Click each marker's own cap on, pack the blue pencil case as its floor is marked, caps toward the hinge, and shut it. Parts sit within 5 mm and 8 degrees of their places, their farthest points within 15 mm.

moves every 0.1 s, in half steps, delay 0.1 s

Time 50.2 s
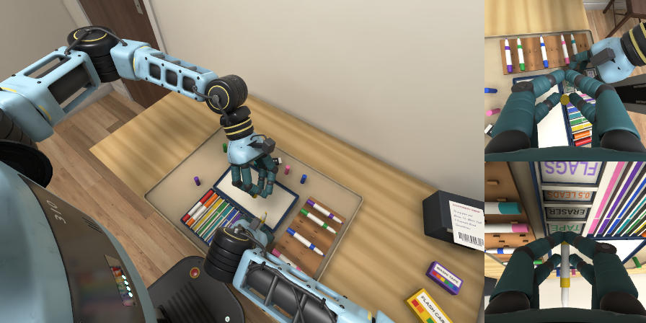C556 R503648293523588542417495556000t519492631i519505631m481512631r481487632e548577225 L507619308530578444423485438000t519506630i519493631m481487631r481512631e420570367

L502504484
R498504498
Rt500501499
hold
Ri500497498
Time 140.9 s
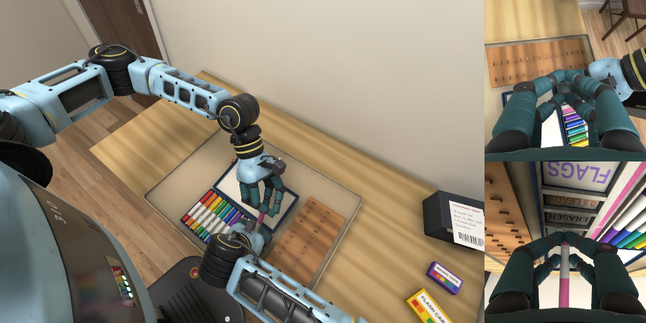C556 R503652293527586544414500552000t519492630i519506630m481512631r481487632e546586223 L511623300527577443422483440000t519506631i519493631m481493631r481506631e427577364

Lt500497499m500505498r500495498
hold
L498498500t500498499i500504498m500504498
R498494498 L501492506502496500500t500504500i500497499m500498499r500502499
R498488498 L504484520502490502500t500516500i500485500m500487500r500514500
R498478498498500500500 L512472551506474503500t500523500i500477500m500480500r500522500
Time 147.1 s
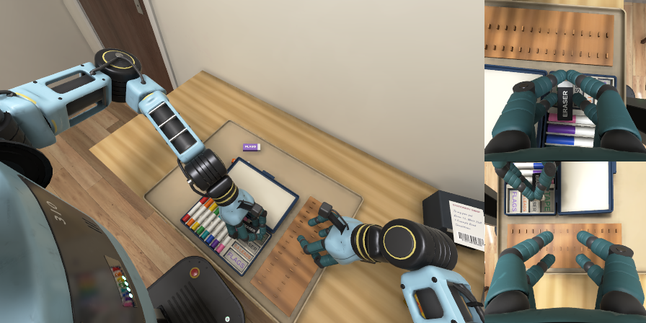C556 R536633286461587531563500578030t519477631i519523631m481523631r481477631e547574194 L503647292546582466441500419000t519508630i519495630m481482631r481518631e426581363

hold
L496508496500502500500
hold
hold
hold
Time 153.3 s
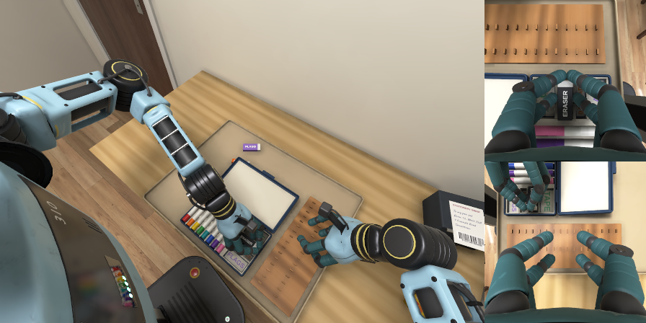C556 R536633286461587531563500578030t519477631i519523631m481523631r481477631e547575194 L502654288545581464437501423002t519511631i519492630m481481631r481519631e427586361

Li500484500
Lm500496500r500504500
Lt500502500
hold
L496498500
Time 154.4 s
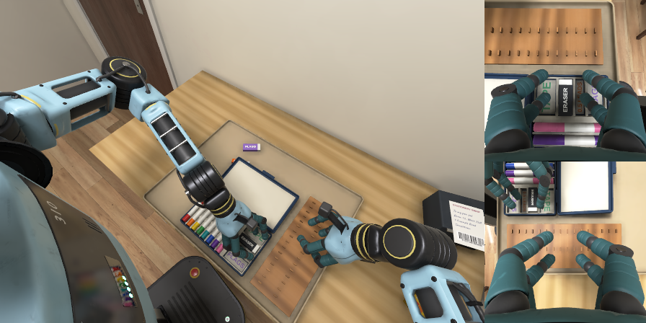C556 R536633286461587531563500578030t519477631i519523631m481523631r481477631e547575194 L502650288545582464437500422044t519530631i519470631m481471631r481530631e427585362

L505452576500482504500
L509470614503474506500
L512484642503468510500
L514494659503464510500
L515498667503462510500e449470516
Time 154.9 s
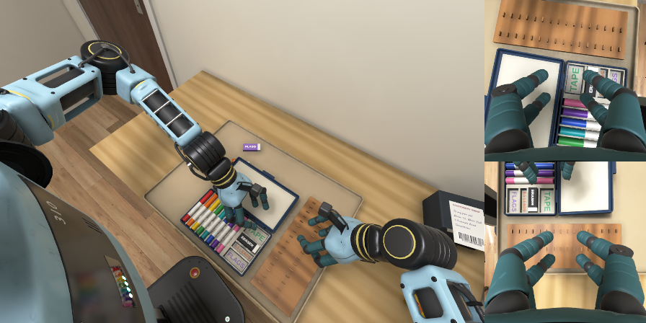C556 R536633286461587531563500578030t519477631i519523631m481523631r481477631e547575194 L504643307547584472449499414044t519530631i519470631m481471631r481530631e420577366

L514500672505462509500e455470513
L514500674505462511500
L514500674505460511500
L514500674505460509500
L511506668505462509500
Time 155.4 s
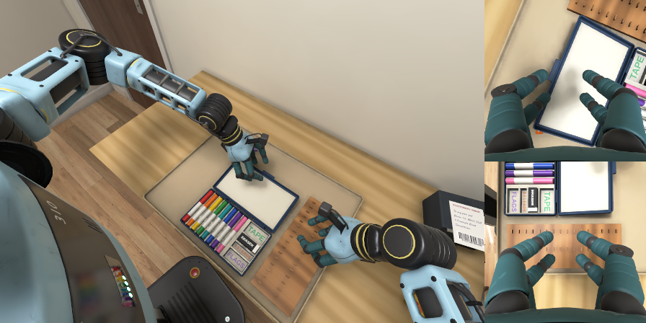C556 R536633286461587531563500578030t519477631i519523631m481523631r481477631e547575194 L507643342546588486474498404044t519530631i519470631m481470631r481530631e411572369

L510516658505464509500
L509530630505470507500
L507540594503478506500
L504536556502486504500
L501528528
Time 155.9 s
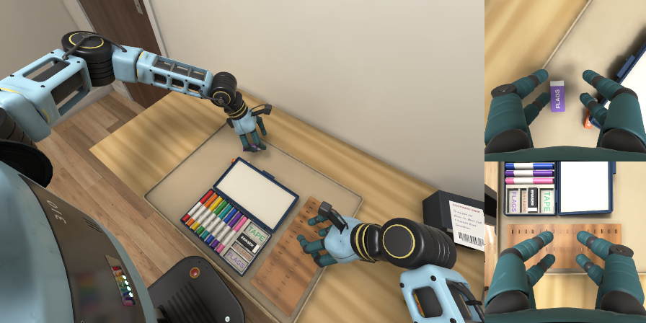C556 R536633287461587531563500578030t519477631i519523631m481523631r481477631e547575194 L509648369543590496494499400044t519530631i519470631m481470631r481530631e412573368

L499516508
hold
hold
hold
L498514500t500498500i500503500m500502500r500498500
L500528500t500495500i500505500m500504500r500495500
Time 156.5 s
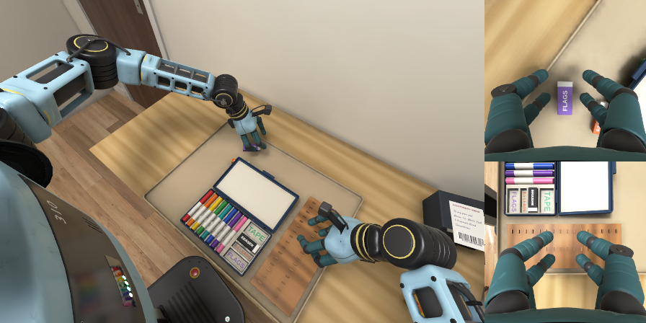C556 R536633286461587531563500578030t519477631i519523631m481523631r481477631e547575194 L509651371542591498496500400044t519530631i519470631m481470631r481530631e414575368

L498534500i500505500m500504500
L498532500t500495500i500506500m500504500r500495500
L498522498t500495500i500506500m500504500r500495500
L498514498t500495500i500506500m500504500r500496500
Lt500496500i500506500m500504500r500496500
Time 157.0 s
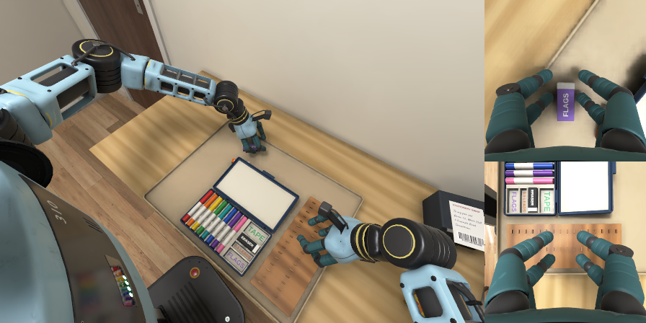C556 R536633287461587531563500578030t519477631i519523631m481523631r481477631e547575194 L509656372542591498496500400031t519524631i519477631m481475631r481524631e415577367

Lt500495500i500506500m500504500r500496500
Lt500496500i500506500m500504500r500496500
Lt500496500i500506500m500504500r500496500
L500500498500498500500t500496500i500506500m500500501r500501500
Lt500496500i500506500m500499500r500501500
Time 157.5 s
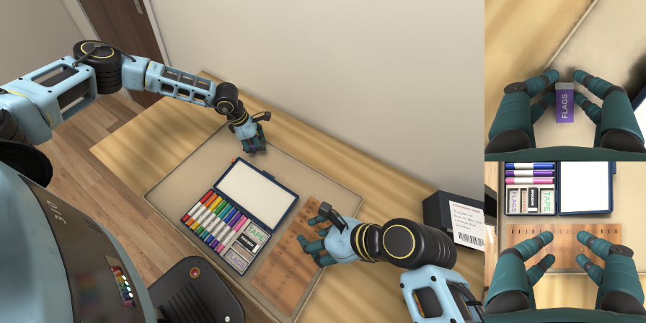C556 R536633286461587531563500578030t519477631i519523631m481523631r481477631e547575194 L509657372542591498496500400016t519517631i519485631m481478631r481520631e415578367

Lt500496500i500506500m500500499
Lt500496500i500506500
L498500500t500496500i500506500
Lt500495500m500499500
Lt500495500
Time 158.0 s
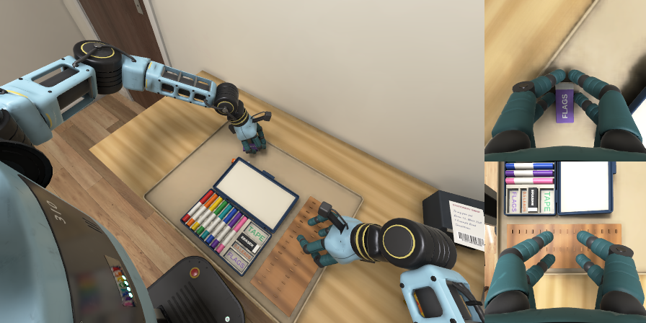C556 R536633286461587531563500578030t519477631i519523631m481523631r481477631e547575194 L509657371542591499497500400001t519511631i519493631m481478631r481520631e415578367

Lt500495500
L498494498t500498499i500505498m500503500r500496499
L498486498t500497498i500507497m500506499r500493499
L498468498t500497498
L497450492500502498500i500508497r500495499
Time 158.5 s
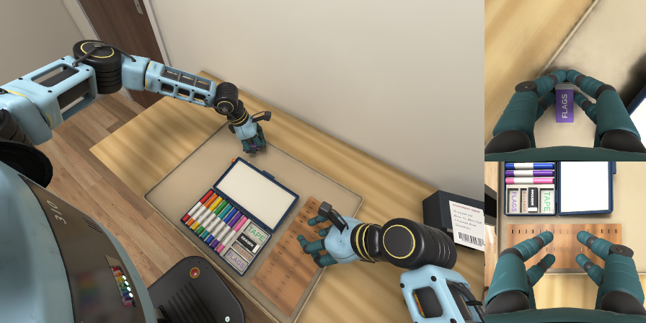C556 R536633287461587531563500578030t519477631i519523631m481523631r481477631e547575194 L509657371542591499497500400000t519508631i519495632m481479631r481519631e415577367

L495436472500506498500
L490430445500512496500e481464508
L483444401497520494500e475472507
L476460364497526490500i500506497
L469480334495532489500t500497499
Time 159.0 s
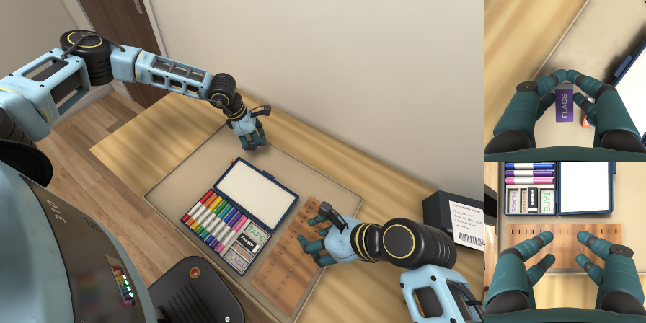C556 R536633287461587531563500578030t519477631i519523631m481523631r481477631e547574194 L508645364544590496492500400000t519508631i519496632m481479631r481519631e411572369

L467490321494536487500
L467496313492538487500
L464498309492538487500
L464498309492540487500i500505497
L464498309492540487500t500498498e543528489
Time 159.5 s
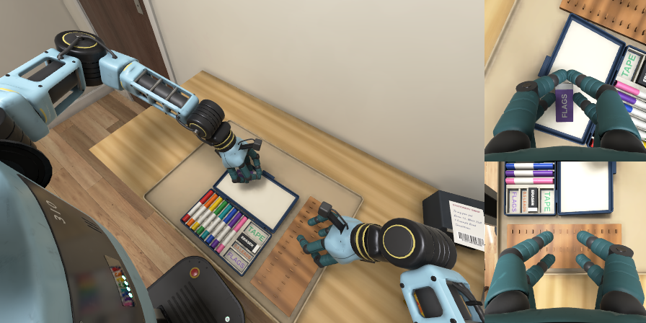C556 R536633286461587531563500578030t519477631i519523631m481523631r481477631e547574194 L503643330549586483469499405000t519508631i519496631m481479631r481519631e409573369

L464504309492538487500e556536483
L465510313494538487500t500498499
L466520327495534489500
L471526348495532489500
L477530388495522493500
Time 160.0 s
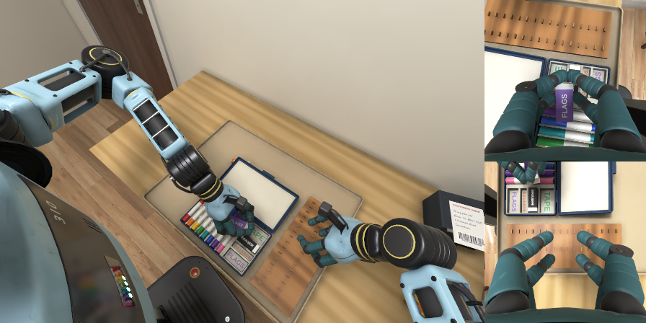C556 R536633286461587531563500578030t519477631i519523631m481523631r481477631e547574194 L496644293550581468446500416000t519509631i519496631m481479631r481519631e419581365

L484528427495516494500i500504498
L490522463
L494514485
Lt500498499
hold
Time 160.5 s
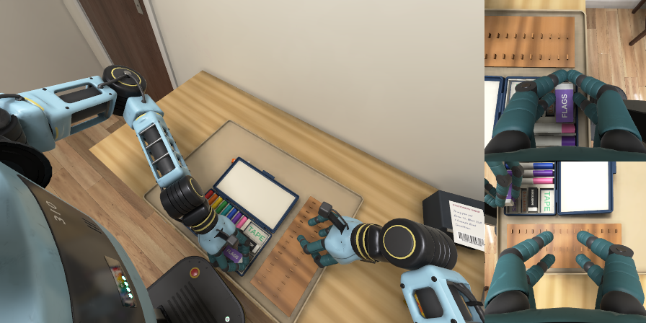C556 R536633286461587531563500578030t519477631i519523631m481523631r481477631e547574194 L494649277548578461437500422000t519509631i519496631m481479631r481519631e425589361

hold
hold
hold
hold
hold
L498500500
Li500504498
hold
hold
hold
hold
hold
hold
Lt500499499
hold
hold
hold
Li500503498
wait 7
Li500504499
hold
hold
Lt500498499
hold
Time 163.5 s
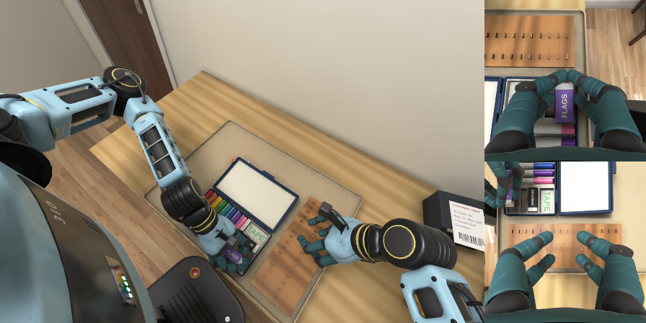C556 R536633286461587531563500578030t519477631i519523631m481523631r481477631e547574194 L494650277548578460437500422000t519509630i519496631m481479631r481519631e425590361

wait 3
L500508496504502504500
L501514492509504507500
L501518492509504507500
L499514494
L496510498
L494504503
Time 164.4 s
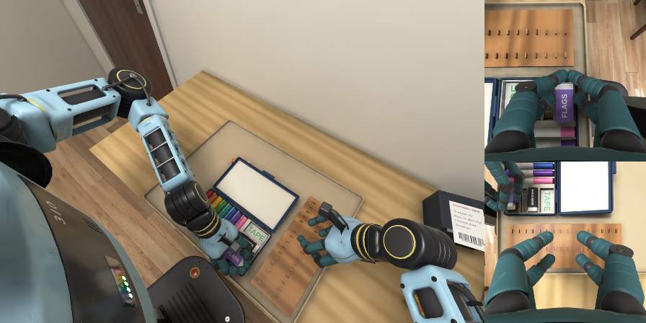C556 R536633286461587531563500578030t519477631i519523631m481523631r481477631e547574194 L494652276545581463435501424000t519509630i519496631m481479631r481519631e428590359

hold
hold
hold
hold
hold
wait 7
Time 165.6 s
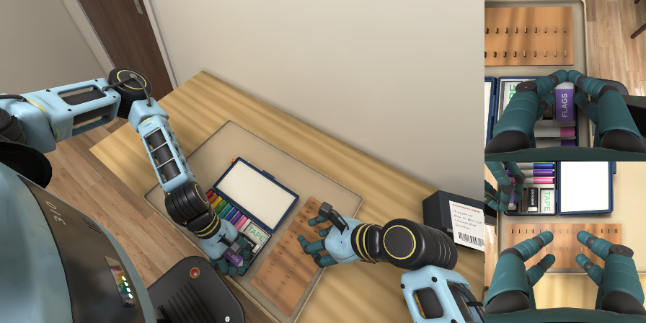C556 R536633286461587531563500578030t519477631i519523631m481523631r481477631e547574194 L494653277545581463435501424000t519509630i519496631m481479631r481519631e428590359

hold
hold
Li500503498
hold
hold
hold
Lt500498500
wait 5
Rt500493500i500507500m500507500r500493500 Lt500500499i500502499m500504499
Lt500508501i500492501m500501500r500500499
Lt500517501i500480501m500496500r500506500
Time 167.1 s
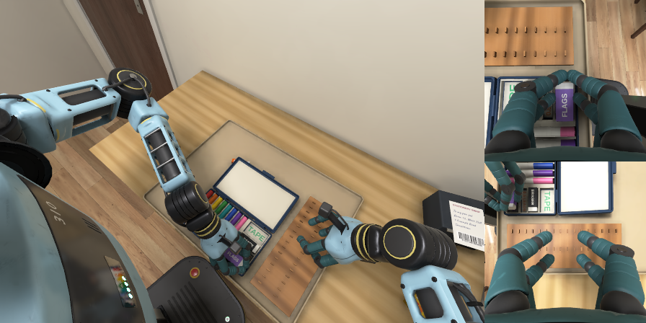C556 R536633286461587531563500578036t519474631i519526631m481526631r481474631e547574194 L494653277545581463435501424000t519509630i519495630m481479631r481519631e428590359

Lt500518501i500476501m500495500r500508500
Rm500501500 Li500482500m500495500r500507500
Lr500504500
Lt500501500i500497500
hold
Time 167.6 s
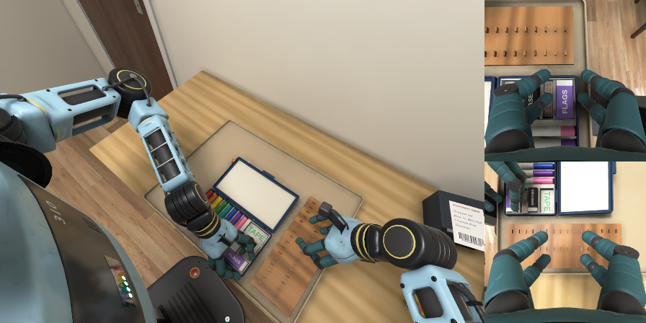C556 R536633286461587531563500578043t519470631i519530631m481530631r481470631e547574194 L494653277545581463435501424040t519528631i519472631m481474631r481527631e428590359

R496498502
R493498511 L498496500t500499500i500501500
R484498532496500498500 L498490500
R469500564490500497500 L498482500
R455500600481498496500 L496462500
R441500632477498495500e509502668 L496428500
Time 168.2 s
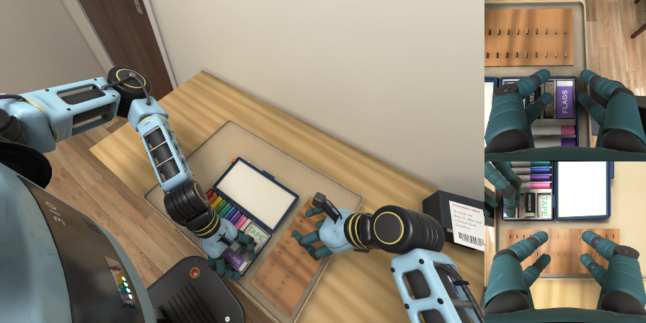C556 R534633292461588528563503578044t519470631i519530631m481530631r481470631e548575199 L494651277545581463435501424038t519527631i519473631m481473631r481527631e428589359

R433500651473498493500e492494694 L493400511
R426500661473498491500 L487386530500498500500
R426508661473498491500 L476398557500494500500
R427524655475498491500 L464428591500490500500e404430543
R435542634477498493500 L455458620500486502500
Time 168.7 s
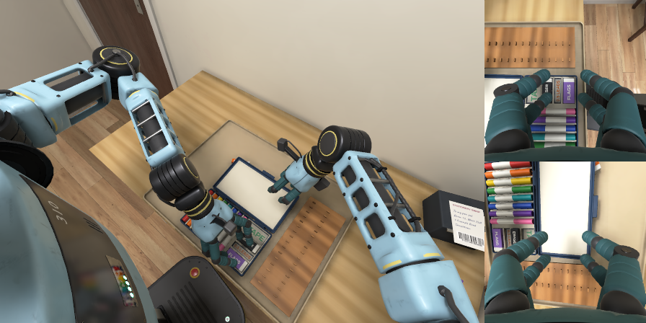C556 R521635322464593510561515578044t519470631i519530631m481530631r481470631e545575236 L492633283546581464437501422038t519527631i519473631m481473631r481527631e426579364

R449560600483500494500 L451480638500484502500
R465562564 L448492647500484502500
R482552532 L449498649500482500500
R493532511 L449500651500482500500
R498518500 L449500653500482500500
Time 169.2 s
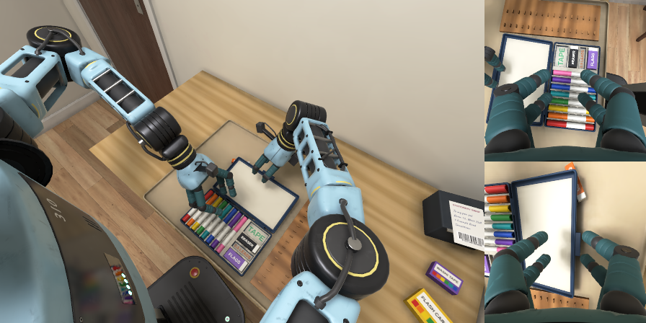C556 R513645339467594500561521576044t519470631i519530631m481530631r481470631e527579262 L482629310549581469446500416038t519527631i519473631m481473631r481527631e396570369

R500506498500500498500 L449500649500482502500
R500502498 L451500636500484502500
L461500613502486502500
L473500578
L483502546
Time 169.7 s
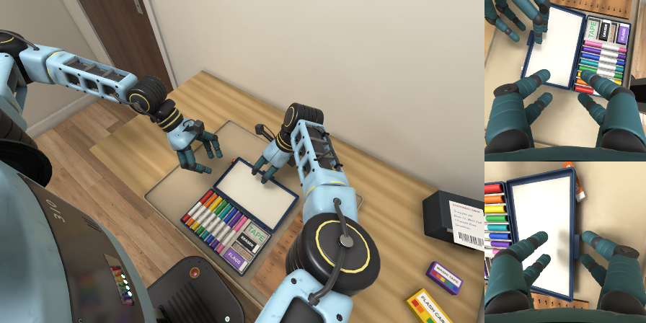C556 R513647339467595500561521576044t519470631i519530631m481530631r481470631e525580264 L473629338552582474455500411038t519527631i519473631m481473631r481527631e372567362

hold
L497500506500498500500
hold
hold
hold
hold
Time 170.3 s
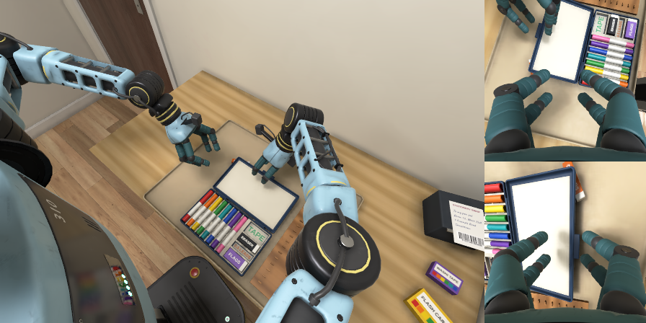C556 R513647339468595500561521576044t519470631i519530631m481530631r481470631e525580263 L471629342552582475456500410038t519527631i519473631m481473631r481527631e368567360

hold
R501498494 L502498496
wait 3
L500500496
hold
hold
R504516500 Lt500497500i500503500m500503500r500497500
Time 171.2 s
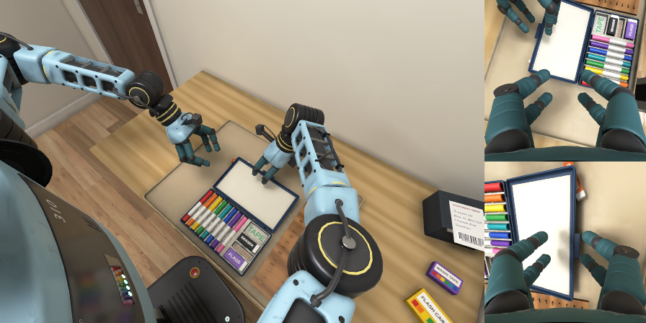C556 R513647339468595500561521576044t519470631i519530631m481530631r481470631e525580263 L472629342552582475456500410038t519527631i519473631m481473631r481527631e369567360

R506530499502502500500 Lt500494499i500509498m500507499r500492499
R504540500 Lt500497500i500503500m500502500r500498500
R500540496 Lt500492498i500511497m500511497r500489497
R495530491500500500500 Lt500501500i500498500m500499500r500502500
R490518485 Lm500498501
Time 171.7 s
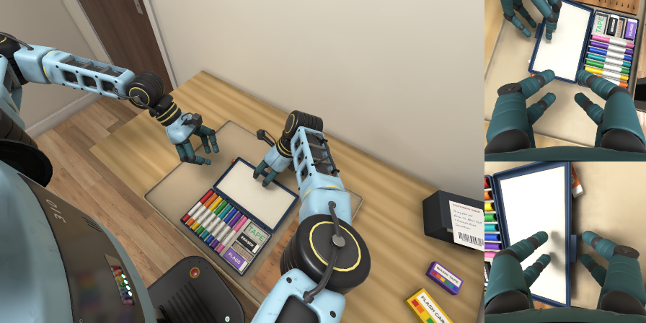C556 R514653339467595501562521576044t519470631i519530631m481530631r481470631e523583264 L472629341552582475456500410024t519520630i519480630m481480630r481520630e369567360

R492500485502500504500 Li500495501
R494482487507502507500 Lm500497501
R494448485516504516500e553486454
R491416475525508523500 L500498498
R479394460531508529500 L498498504502498502500
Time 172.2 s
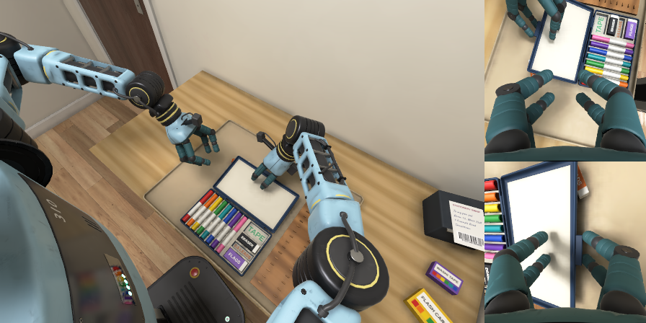C556 R513650337463593506562520576044t519470631i519530631m481531631r481470631e528583260 L472629342552582475456500410031t519524631i519476631m481476631r481524631e369567360

R467386441535508526500 L498498516
R449394427532504516500m500499500 L499498542503492506500
R438408416525502503500e556472391 L504500570503488510500
R430428413520500496500 L529504579506482515500
R432448415515500492500 L565512573506480517500e589492542
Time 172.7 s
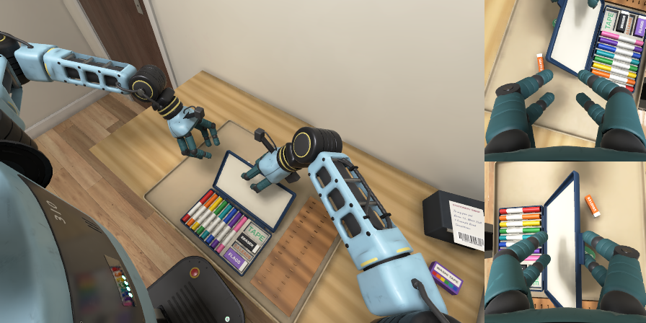C556 R505630326454585527563510577044t519470631i519530631m481531631r481470631e544580238 L472629349550584478460499408031t519524631i519476631m481476631r481524631e369567360

R446468432509498495500m500498500e516486450 L611538542508478519500e643500552
R462484452506498497500e510492465 L644566512508480517500
Rm500499500 L638592488508484513500
L608602480507488507500
L564586481
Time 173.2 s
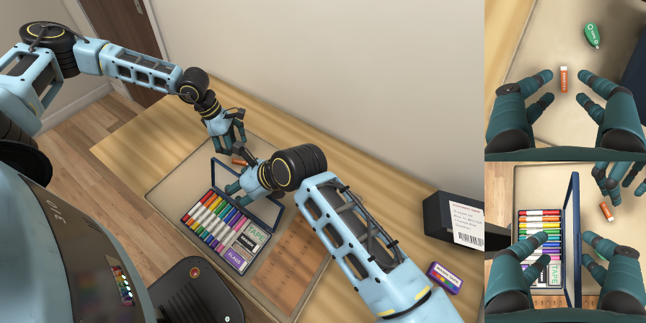C556 R496625315457585532563503577044t519470631i519530631m481530631r481470631e548576227 L494641356541590487472498404031t519524631i519476631m481476631r481524631e394568369

L531560486504496500500
R496498496 L511532493502498500500
hold
hold
L500502496
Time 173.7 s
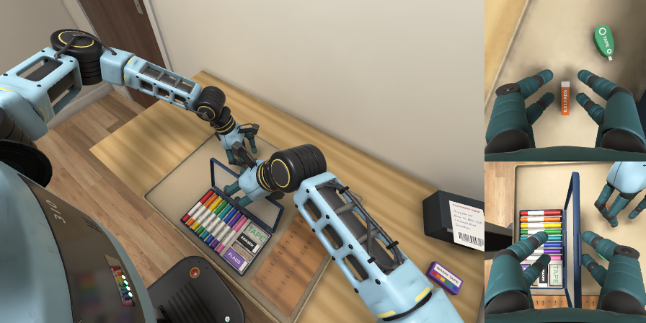C556 R496625315457585531563503577044t519470631i519530631m481530631r481470631e548576226 L499651354541591489475500403031t519524631i519476631m481476631r481524631e406572369

hold
hold
hold
hold
L500512500t500495500i500504500m500505500r500496500
L498526500
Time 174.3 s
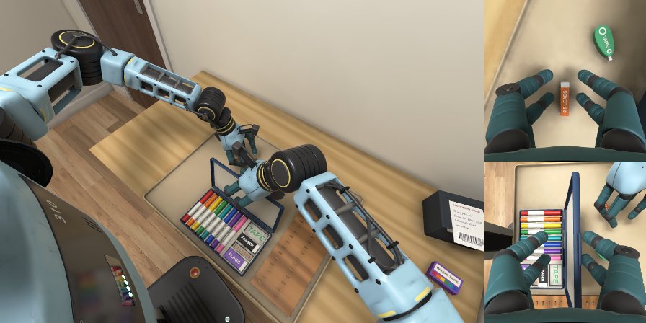C556 R496625315457585531563503577044t519470631i519530631m481530631r481470631e548576226 L499651354541591489475500403031t519524631i519476631m481476631r481524631e406572369

L498532500i500504500m500505500
L498532500t500496500i500504500m500505500r500496500
L498522498t500496500i500504500m500505500r500496500
L500512498t500496500i500504500m500505500
Lt500496500i500504500m500505500r500496500
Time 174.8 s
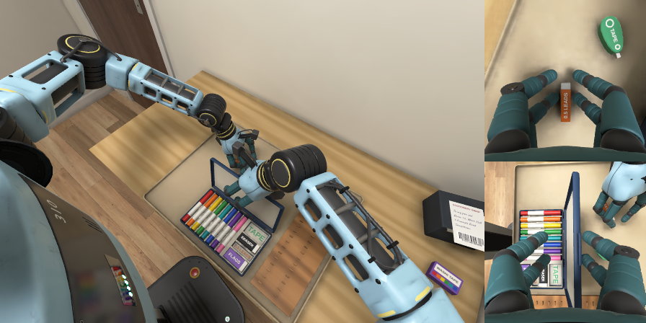C556 R496625315457585531563503577044t519470631i519530631m481530631r481470631e548576226 L499657355541591489475500403018t519516631i519482631m481484631r481518631e407575369

Lt500496500i500504500m500505500r500496500
L498500498t500496500i500504500m500505500
Lt500496500i500504500m500501500r500501500
Lt500496500i500504500m500500499
Lt500496500i500504500m500500499r500501500
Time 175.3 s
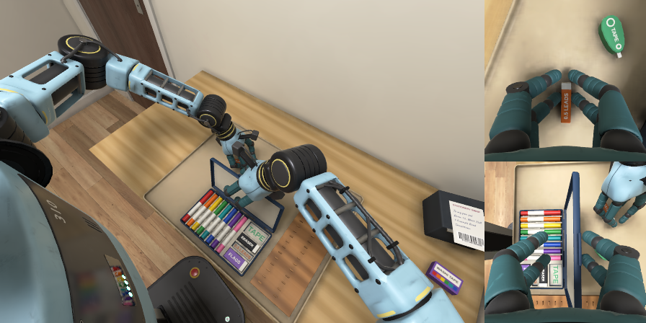C556 R496625315457585531563503577044t519470631i519530631m481530631r481470631e548576226 L499657355541591489475500403006t519510631i519488631m481487632r481517631e407575369

Lt500495500i500504500
Lt500495500i500504500
L500494498t500497500i500504500
L500486498t500498499i500503499m500504499r500495499
L498468498t500498498i500504497m500505498
